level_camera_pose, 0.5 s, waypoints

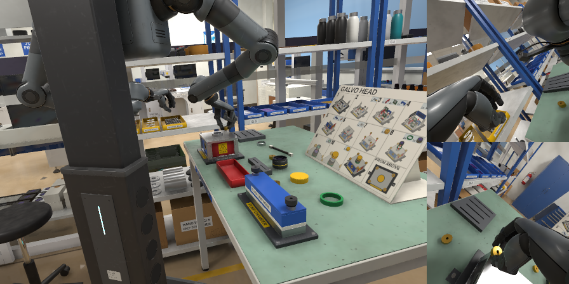R 31 270 1193, -1 100 0, 95 1 32, 16, tips 14 31 123, 25 61 124, 6 64 124, -14 43 56. L -218 171 1247, 28 82 50, -37 57 -73, 12, tips 16 -32 123, 25 -61 124, 6 -61 125, -13 -40 67. Base. Camera 377, -2 28 96, 100 8 0
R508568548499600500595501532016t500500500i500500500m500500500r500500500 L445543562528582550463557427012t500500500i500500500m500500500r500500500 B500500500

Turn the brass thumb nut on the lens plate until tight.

R508568547500600500597500523001t507522492i499489496m500487494 L446542561528582550463557427012
